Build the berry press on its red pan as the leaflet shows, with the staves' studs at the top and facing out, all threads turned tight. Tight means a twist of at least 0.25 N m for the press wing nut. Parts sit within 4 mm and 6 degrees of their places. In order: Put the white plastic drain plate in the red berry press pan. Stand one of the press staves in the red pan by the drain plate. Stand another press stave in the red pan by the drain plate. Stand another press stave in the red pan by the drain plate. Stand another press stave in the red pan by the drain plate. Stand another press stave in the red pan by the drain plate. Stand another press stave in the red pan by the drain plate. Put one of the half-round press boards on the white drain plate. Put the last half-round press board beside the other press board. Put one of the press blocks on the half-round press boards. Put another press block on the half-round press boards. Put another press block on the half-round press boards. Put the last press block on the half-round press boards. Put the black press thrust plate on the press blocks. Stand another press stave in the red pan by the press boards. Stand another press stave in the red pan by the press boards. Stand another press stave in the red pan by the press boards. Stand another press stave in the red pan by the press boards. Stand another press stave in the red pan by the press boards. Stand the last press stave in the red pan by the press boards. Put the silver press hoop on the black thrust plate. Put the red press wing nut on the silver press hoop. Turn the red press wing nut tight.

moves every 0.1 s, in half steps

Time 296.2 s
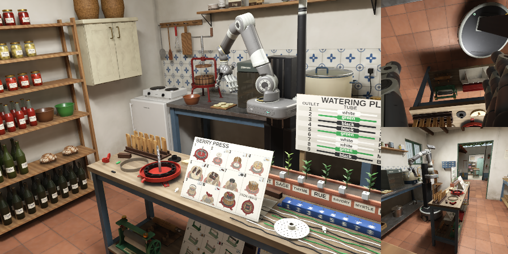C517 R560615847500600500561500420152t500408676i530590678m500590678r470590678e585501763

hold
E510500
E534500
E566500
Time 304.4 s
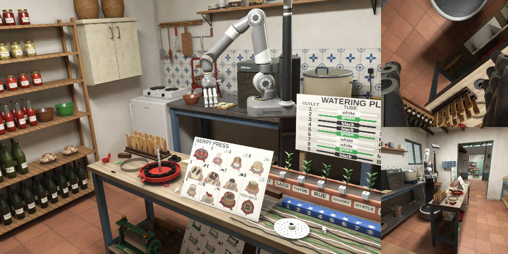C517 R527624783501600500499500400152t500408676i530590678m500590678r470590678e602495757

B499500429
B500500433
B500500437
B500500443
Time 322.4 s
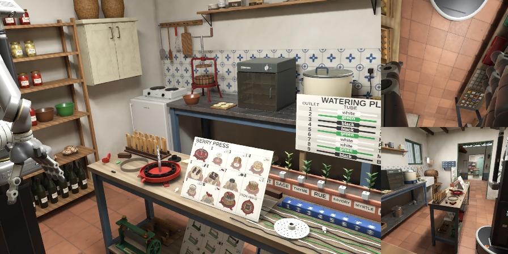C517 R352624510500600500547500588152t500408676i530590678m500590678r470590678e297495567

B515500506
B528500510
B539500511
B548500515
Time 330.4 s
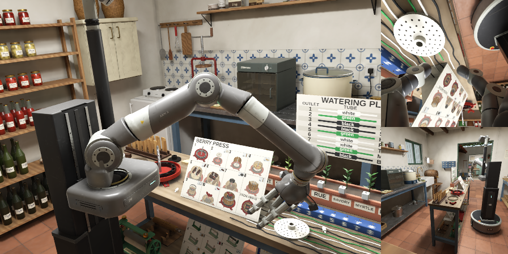C517 R574668511483589542406499465045t500464676i530625657m500533678r470625657e509549509

R550530540510584500500
R549528538509580497500
R538520528507562497500
R524512516505540497500
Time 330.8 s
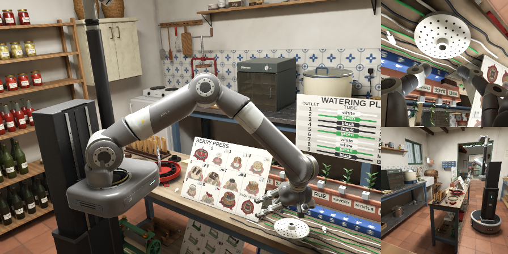C517 R584673519507586550401498517046t500464676i530625657m500534678r470625657e509551513

R511506506503520496500
R502500500
hold
R500498498498500498500
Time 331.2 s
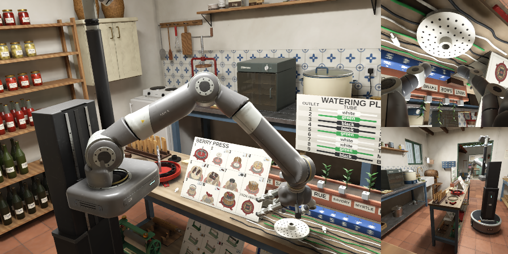C517 R585674520511586550402499522046t500464676i530625657m500534678r470625657e509550514

hold
R498500500
R498506500
R498522502
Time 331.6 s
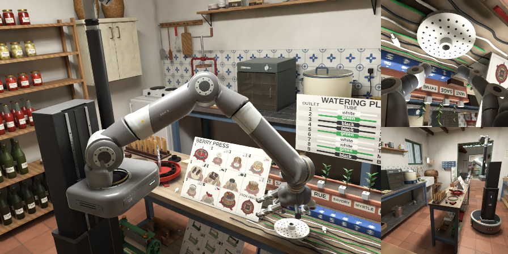C517 R585675520511586550402500522046t500464676i530625657m500534678r470625657e509550514

R498540502
R498550500
R498552500
R498544502
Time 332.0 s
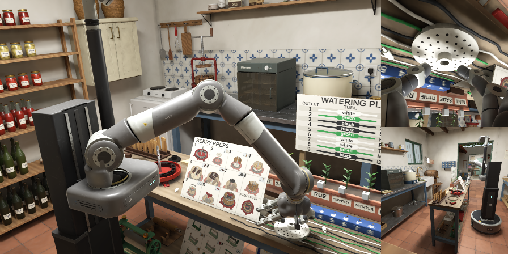C517 R584686520511586550402500522046t500464676i530625657m500534678r470625657e512556513

R498532500
R500518498
hold
R500500500502500500500
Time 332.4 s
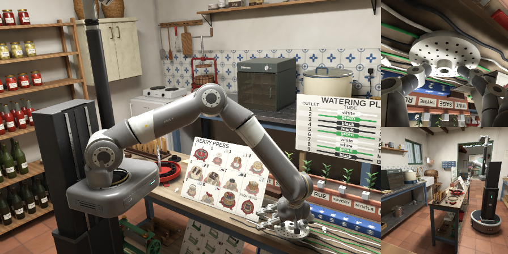C517 R584689520511586550402500522046t500464676i530625657m500534678r470625657e513559513

hold
R500500500500500500500
hold
Rt500497500i500502498m500491500r500502498
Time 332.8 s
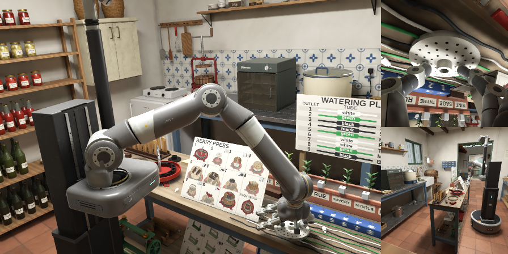C517 R584689520511586550402500522046t500464676i530625657m500534678r470625657e513559513

Rt500503500m500486497
Rt500515500m500486497
Rt500515500m500487497
Rm500488497
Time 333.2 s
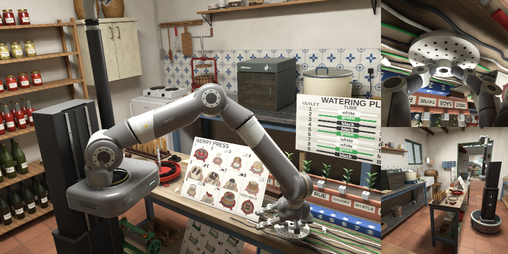C517 R585689520511586550402500522024t500474676i530627655m500521677r470627655e513559513

Rm500487496
Rm500486494
hold
hold
Rm500487495
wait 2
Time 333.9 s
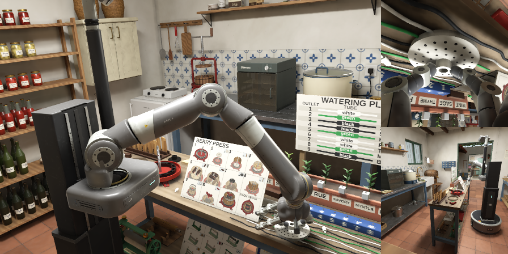C517 R584689520512586550402500522023t500474677i530627655m500520676r470627655e513559513

R500480500
R500458500
R498434500
R495416495
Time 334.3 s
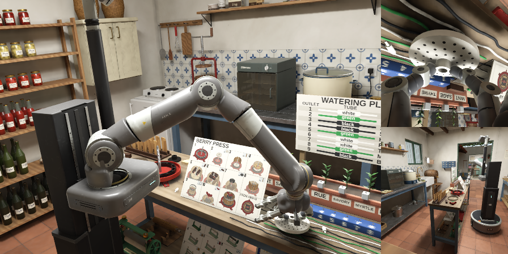C517 R584681520512586550402500522023t500473677i530627655m500519676r470627655e510553513

R493402491500502500500
R488396486500504500500
R481396477500508502500e457432505
R476396470502510502500
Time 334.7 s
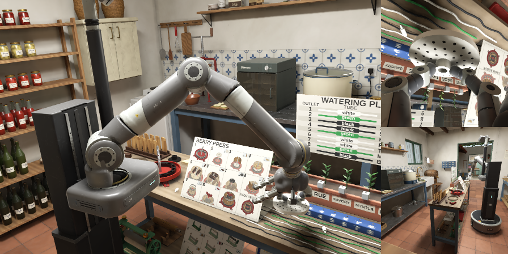C517 R581656516514586549404500527023t500472677i530627655m500519676r470627655e502538514

R471398465502510502500
R466402456500512502500
R461410449500514500500
R461420449500516500500
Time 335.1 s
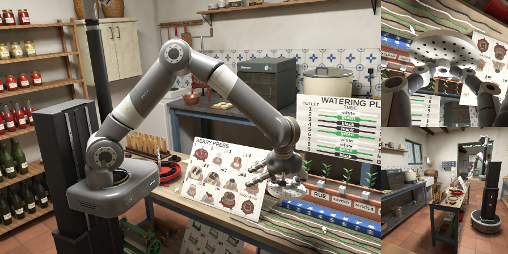C517 R574635506520586548407501537023t500472677i530627655m500519676r470627655e489522512

R468440459502514502500
R478462472502508502500
R488482484
hold
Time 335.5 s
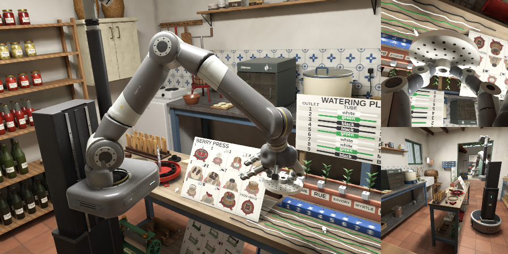C517 R569628500522585547409500542023t500472677i530627655m500519676r470627655e482516510

hold
hold
B498500499
B494500497
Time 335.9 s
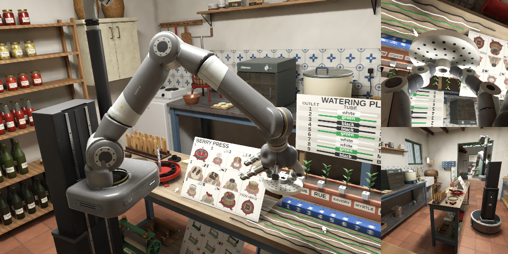C517 R569628500522585547409499542023t500472677i530627655m500519676r470627655e482516510

B487500493
B480500490
B473500487
B467501483
